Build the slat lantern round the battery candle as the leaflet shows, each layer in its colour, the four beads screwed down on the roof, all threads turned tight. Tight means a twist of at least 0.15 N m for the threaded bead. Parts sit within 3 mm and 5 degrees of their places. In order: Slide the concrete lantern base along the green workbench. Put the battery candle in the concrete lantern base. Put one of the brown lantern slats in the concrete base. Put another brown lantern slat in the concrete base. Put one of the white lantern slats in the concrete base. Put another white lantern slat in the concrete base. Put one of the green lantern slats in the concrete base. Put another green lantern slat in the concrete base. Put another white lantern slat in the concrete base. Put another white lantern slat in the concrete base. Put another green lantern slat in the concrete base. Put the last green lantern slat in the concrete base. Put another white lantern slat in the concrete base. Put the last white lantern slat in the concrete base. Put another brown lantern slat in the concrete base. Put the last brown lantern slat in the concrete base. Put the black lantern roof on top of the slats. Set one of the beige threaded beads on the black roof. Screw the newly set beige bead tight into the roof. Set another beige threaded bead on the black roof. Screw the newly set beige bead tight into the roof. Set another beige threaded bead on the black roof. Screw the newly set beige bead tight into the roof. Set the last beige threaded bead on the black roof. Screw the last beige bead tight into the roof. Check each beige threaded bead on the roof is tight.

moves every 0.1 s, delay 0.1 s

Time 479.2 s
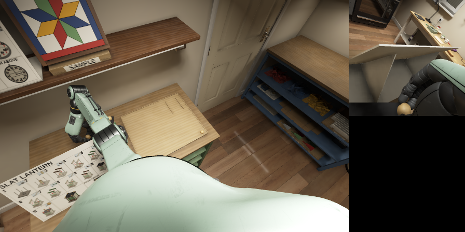C556 R376685335501600500455501411019t519536649i531573650m508575649r487548579e442624300

R501500499500533501500t502512497i499495499m500494498r500500496
R500500499500536500500r500500497
R500500499500538500500r500500497
R501500499500539501500r500501497
R500500499500540501500
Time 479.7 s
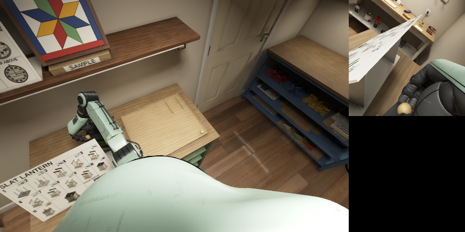C556 R376685335501600500410501456016t519538648i530572649m508574649r487549573e455641288

R500500499500539500500t503511497m499494498r500501497
R500500499501537500500
R500500499501536500500r500501497
R500500499501535500500
R500500499501534499500
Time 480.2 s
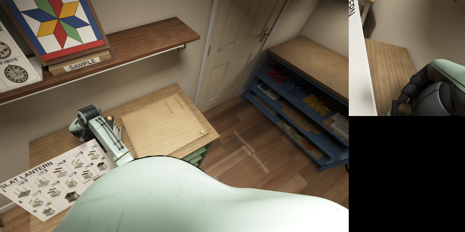C556 R377685335500600499406500535016t519539648i530573650m508574649r487550568e465653270

R500500499501534499500
R500500499501533499500
R500500499501533499500
R500500499500534499500
R500500499500535499500
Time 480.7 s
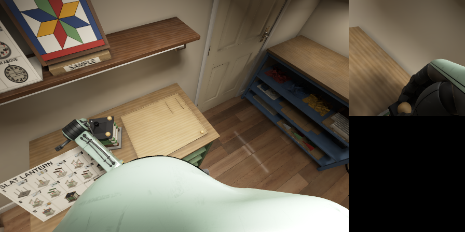C556 R376685335500600500441500581015t519539648i530573650m508574650r487551568e464655264

R500500499501536499500
R500500499501537499500
R500500500500538499500
R499500500499539498500
R499500500499540498500
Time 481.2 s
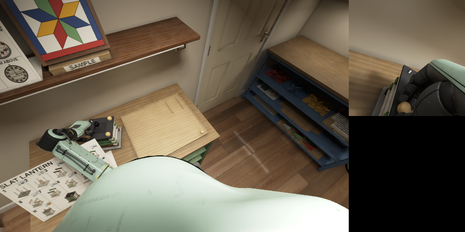C556 R376685335499600500515500599015t520540648i531573650m507574649r487551568e448648265

R500500500500540499500
R500499500500539499500
R500499500500530499500
R501499500500514499500i499493498r500501500
hold
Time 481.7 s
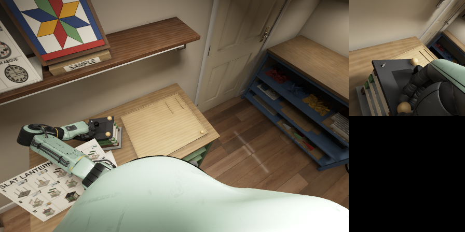C556 R376685335500600501571500570015t520539648i531573650m507573649r487551568e434636271

hold
R501499500499499500500t501508498i499495499m500497499
R501499501499498500500t500503500i499498500m500499500
R501499502500496500500t499500500i500501500m500501500
R501500502500491500500t500500499
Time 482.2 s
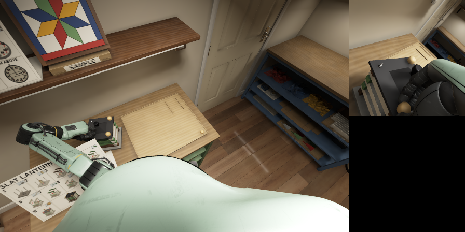C556 R376685335500600500572500569016t520538649i531573650m507573649r487552568e433635272

R500500501500479500500t500500499i500502500m500502500
R500500501500467501500
R502500500500462501500t500499500i500503500m500503500
R502500500500461500500m500502500
R501500500500461500500
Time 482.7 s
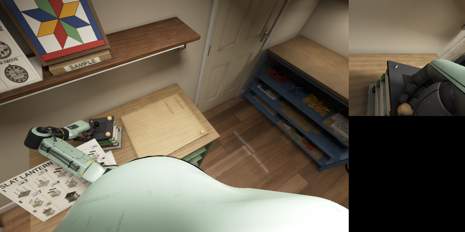C556 R376685335500600499527501596022t520535649i531576650m507576649r487552568e448647266

R500500500500462501500
R501500500501463501500
R501500500501464501500
R500499500500465501500
R500500500499467501500r500499502
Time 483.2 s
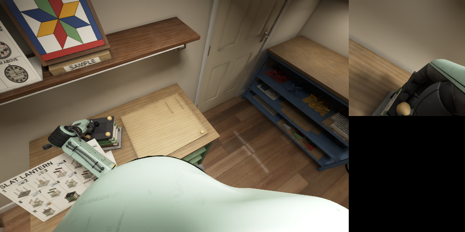C556 R377685335501600500463500593023t520535649i531577650m507577649r487552568e460653264

R500500501499468501500t499500500i500501500r500498506
R500500501500468501500t499499500m501501500r500499506
R500499501500467501500r500499507
R501500500499467501500r500499506
R500500500499467501500r500499505
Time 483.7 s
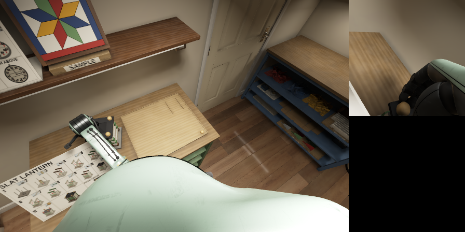C556 R377685336501600501412501547025t520534649i531578650m508578649r487549576e465653270

R500499501499466501500
R500500501499464500500
R499500501499463500500
R499499501499462501500
R500499501499461500500
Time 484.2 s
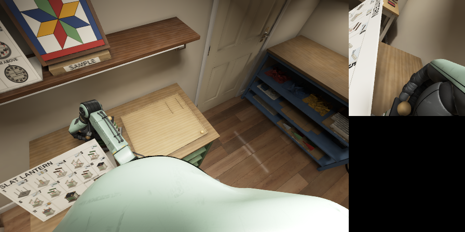C556 R377685336501600501401501488025t520534648i531579650m508578649r487549579e460648281

R500499501499462500500
R500499500499464500500
R500499500499477500500
hold
R500499500500499500500
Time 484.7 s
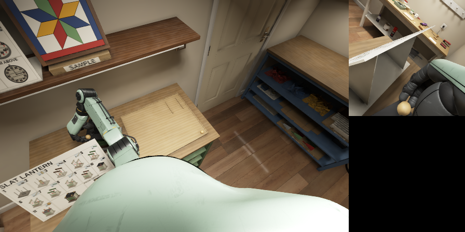C556 R377685336500600500428500430025t520535648i531578650m508578649r487549579e450634295

hold
Rt500501500i500499500m500499500
R500500499t500504500i500495500m500496500
R500500499500501500500
R500500498500504500500t500504500i500495500m499500500
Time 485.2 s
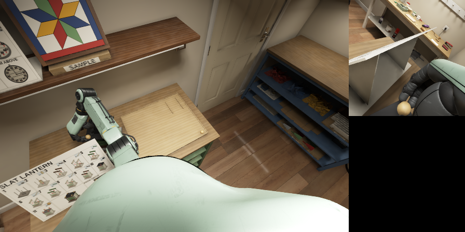C556 R377685336500600500428500430022t520536648i531577650m508577650r487549579e450634295

R500500498500507500500t500499500i500499500m499500500
R500500499500519500500t500504499i499498499m500498499r500500499
R501501499500532500500t501509498i499496499m500495499r500500496
R501500499500538500500t501510497m500495498
R500500499500539500500t501510497i499495498r500500496
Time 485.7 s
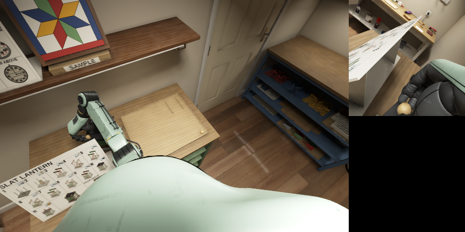C556 R377685335500600500408500462016t519539648i531573650m508574649r487549577e458644285

R500500499500538500500t502510497i499494498m500495498r500500497
R500500499501536500500i499495498r500500497
R500500499501535500500r500501497
R500499499501534500500r500501497
R500499499501533500500
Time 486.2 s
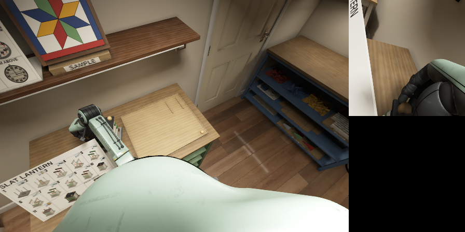C556 R377685335500600499405500532015t519539648i531573650m508574649r487549572e465653271

R500499499501532500500r500501497
R500499499501532499500
R500499499500532499500
R500499499500532500500r500501499
R500499499501533499500
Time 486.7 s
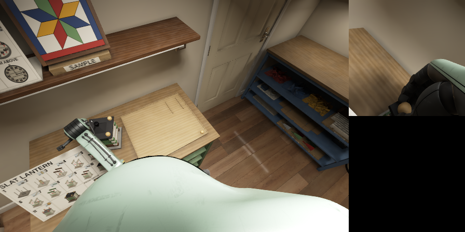C556 R377685335500600499437500577015t519540648i531573650m508574649r487551568e464655265

R500499499501535499500
R500500500500536499500
R500499500500536499500
R500499499500537498500
R500499500500538499500
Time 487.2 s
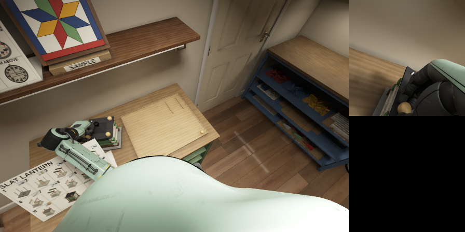C556 R376685335499600500506500600015t519540648i531573650m508574649r487552568e450649264

R500499500500539499500
R501499499499539499500
R501499500499536499500t502505499i499496499m500496499
R501499499500523499500t503506499
Rt504508498i499495499m500495498
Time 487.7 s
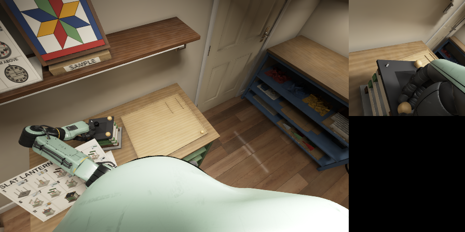C556 R376685335500600500569500572015t518539648i531572649m508574650r487552568e434636271

R502499499499501500500t504510497m500494497
R502499499
Rt503508498i498495498m500496498
Rt501503500i499498500m500499500
R501500500500499500500t499500500i500501500m500501500
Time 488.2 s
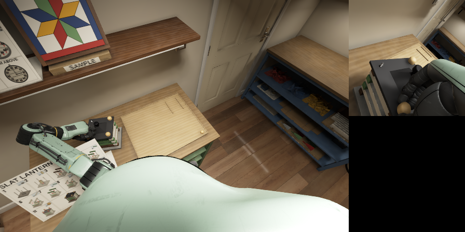C556 R376685335500600500572500570015t518539648i532573650m508573649r487552568e434636271

R501500501500496500500t500499500m500501500
R501501501500492500500m500502500
R500501501500482501500i500501500
R500500501500472501500t500499500i500502500m500503501
R501500500500467500500m500502500
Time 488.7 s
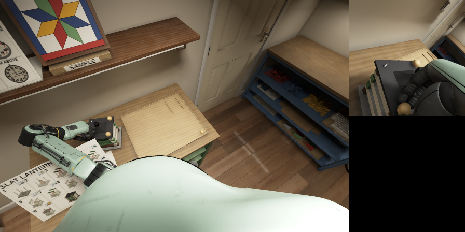C556 R376685335500600500560500580019t518537648i532574650m508576649r487552568e437639270

R502500500500466500500t500498499i500502500m500501500
R501500500500466501500
R500501500500466501500
R500500501501466501500t500501500r500499501
R500500500501469501500i500501500r500499503
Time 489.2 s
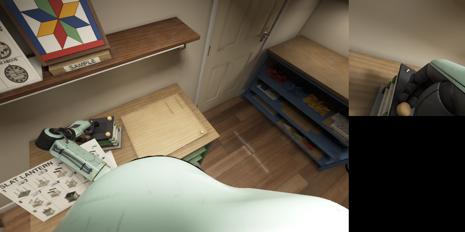C556 R376685335501600499500501600024t518534648i532577650m508577649r487552568e453650264

R500500500500481501500r500499503
R500500500500493501500t500500501i500501500r500499503
Rt501499501r500499504
R500500500500500500500m500501500
Ri499500500r500499505
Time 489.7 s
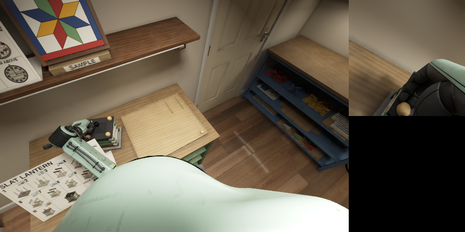C556 R376685335500600500470500595024t518535648i532578650m508577649r487550572e459653263

Rt501501500i499498500m500499500r500499506
Rt500505500i499495500m500496500
Rt500505500i500495500
Rt500499500i500495500m500496500
Rt500499500i500499500m500496501
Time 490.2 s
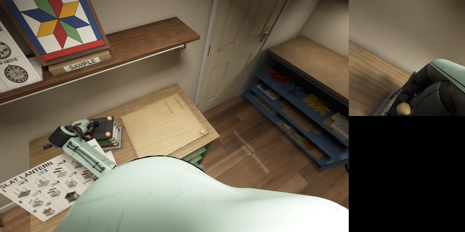C556 R376685335500600500470500595019t519537649i531574650m508575649r487548579e459653263

Rm500496501
Rt501505499i499497499m500499499
Rt501513497i499492498m499496497r500500498
Rt502521494i498489497m499493496r500500496
Rt502517495i499491497m499494497
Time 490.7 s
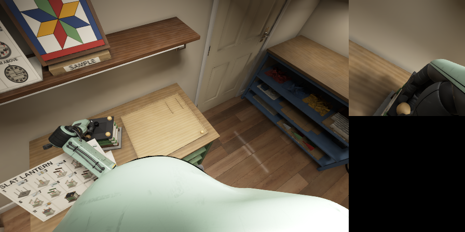C556 R376685335500600500470500595015t519537649i531572650m508571649r487548578e459653263

R500500500500501500500t502515496m500495498r500500496
R500500500500505500500r500500497
R500501499500511500500m500496498r500500497
R500501499500520500500r500501497
R500501499500529500500
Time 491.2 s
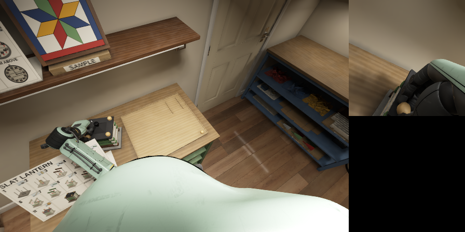C556 R376685335499600500488500599014t518539648i532572650m508571649r487549572e456652263

R500501499499534499500t504516495i497490497m500494498r500501497
R500500500499535499500t504515495i497491497r500501497
R500501500500535499500t505516495i497490497m500492497
R501500499500533499500t506514496i498491497m500494498r500501498
R501500499499521499500t506515496r500502499
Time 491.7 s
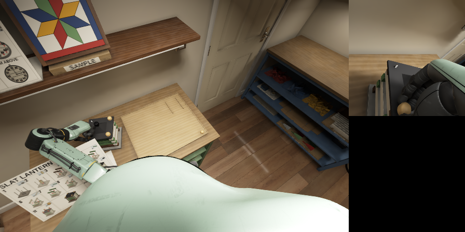C556 R376685335500600501546500589014t516539648i531572650m508572649r487550568e444645267

R501500500499508499500t506517495i498489496m500493497
Rt506519494m499492496
R501500500500500500500t507520493i497488496m499491496
Rt505516495i497491497m500493497
Rt502506498i499496499m500498499
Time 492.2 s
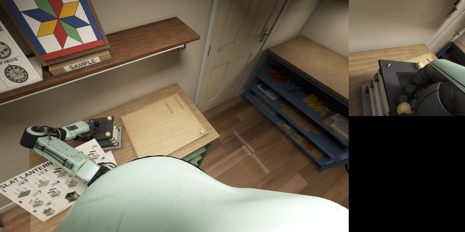C556 R376685335500600500557499582013t517539648i532572650m508571649r487552567e438640269

R501500500499498500500t500499500i501500500m500501500
R500500501499496500500i500501500m500501500
R500500501500492501500t500499500m500501500
R500500501500481501500i500502500m500501500
R501500501500470500500t500498500i500503500m500503500
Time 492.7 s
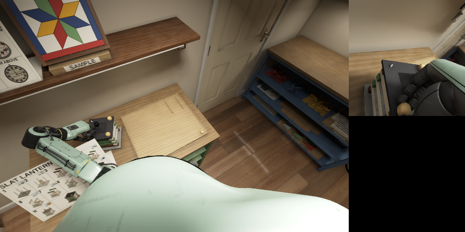C556 R376685335500600500543500590018t517536648i532573650m508573649r487552567e442644267

R501500500500466500500t500497500i500505500m501504500
R501500500500465501500
R500500500500465501500i500502500m500501500
R500500501500468501500t500501500r500500501
R500500500501480501500r500499501
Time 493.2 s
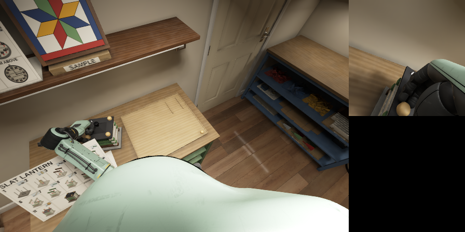C556 R376685335501600500480501598025t517534648i532577650m508577649r487552568e457652264

R500500500501493501500
Rt501500500i500501500r500499503
Rm500501500r500498505
Rt502500500i499500500r500499506
Rr500499505
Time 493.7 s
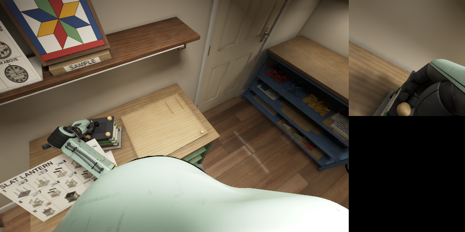C556 R376685335500600500474500596025t518534648i532578650m508577649r487550573e459653263

R500500499
R500500498r500499503
hold
Rr500499502
Rr500500501
Rr500500501
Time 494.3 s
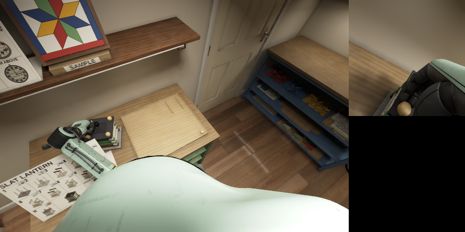C556 R376685335500600500474499596024t519534648i531578650m508578649r487548579e459653263

Ri500499500r500500501
Rt501504500i500496500m500497500r500500501
Ri500496500
Rt501504500i500495500m500496501
Rt500503501i500501500m500496501
Rt500498500m500496500
Rt500503499i499496499m500499499
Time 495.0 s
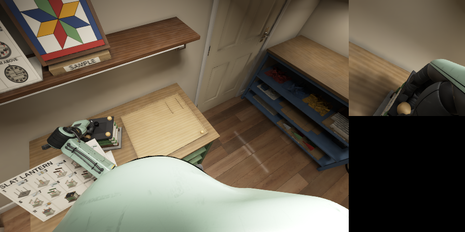C556 R376685335500600501474499596018t519538649i531575650m508573650r487548579e459653263

Rt501511496i499492498m500496497r500500497
Rt501510498r500500496
R501500499499505500500t501511497i499493498m500495498
R500500499499511500500t501513496i499492498m499494498r500500497
R500500500500520499500t502515495i498491497m499493497r500500497
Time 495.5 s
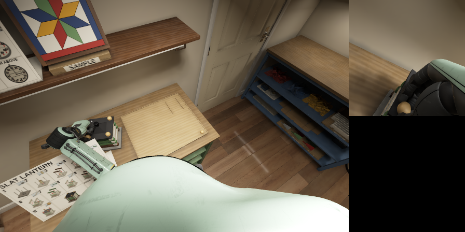C556 R376685335499600500482500598015t518539648i532574650m508573649r487549575e457653263

R500500500500528499500t503517495i498490497m499492497r500500497
R500500500500532500500m500492497r500501497
R501500500500533500500t506518494m500491496r500501497
R501500500499534499500t507520494i497490497m500490496r500501497
R501500500499532499500t508520494r500501497
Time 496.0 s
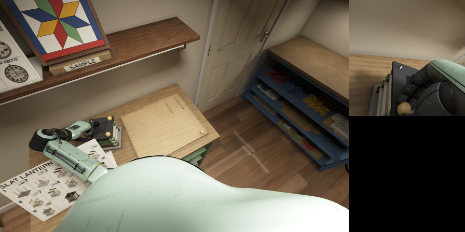C556 R376685335499600500540500591014t516540648i532572650m508573649r487550570e443644267

R501500499500521499500
R500500500t509520493r500501498
hold
hold
Rt505511497i499494498m500496498
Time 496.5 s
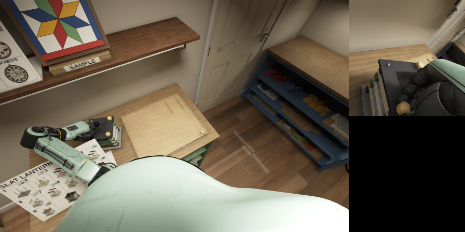C556 R376685335500600500556499583013t515540648i531573650m508571649r487551567e438641269

R499499502499499500500t500501500i500499500m500499500r500500501
R499499502499496500500t500499500i500501500m500501500
R499499502500492501500m500501500
R499499501500482501500t501500500i500501500m500501500
R500499501500473500500i500502500m500501500
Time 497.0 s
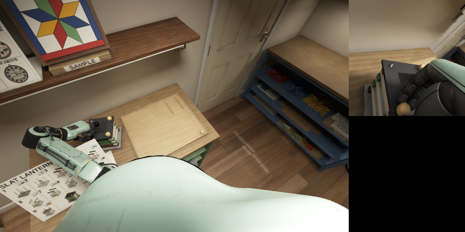C556 R376685335500600500543500590018t515537648i531574650m508573649r487551568e442644267

R501500500500470500500t501498500i500504500m500503500
R501500500500469501500m500504499
R501500500500470501500t500499499m500502500
R501500500500473500500
R500500500501483501500
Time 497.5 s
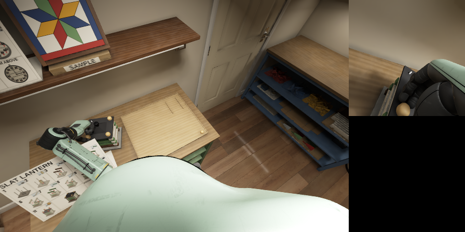C556 R376685335501600500492500600023t515535648i531578650m508576649r487551568e453651264

Rt501500500r500499502
Rm500501500
R500500500500500500500
hold
hold
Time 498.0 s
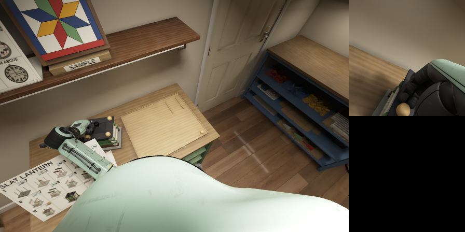C556 R376685335500600500482500598024t516534648i531578650m508577649r487550570e457652263

R500500498
R500501497
Rt501500501r500499503
Rt502500501r500499506
Rr500499507
Rt502500500m500501500r500499505
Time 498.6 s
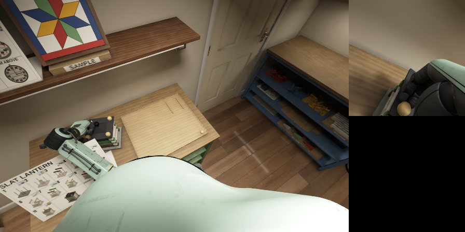C556 R376685335500600501482499598024t518534648i531578650m508577649r487549575e457653263

Rt502502500i499498500m500499500r500500504
Rt501505500i499495500m500496500
Ri500495500
Rt500504500i500497500m500499500
Rt500504499i500498499m500499499
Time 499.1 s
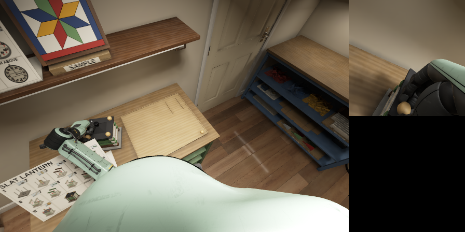C556 R376685335500600501482499598019t519537649i531575650m508575650r487549580e457653263

Rt501512496i499494498m500495498r500500497
Rt502518494i498491497m500491497
Rt501514496i499492498m500493498r500500496
R500499500499501500500i499492498r500500497
R500499500499506500500r500500497
R500499500500511500500t501515495i498491497m499492497r500500497
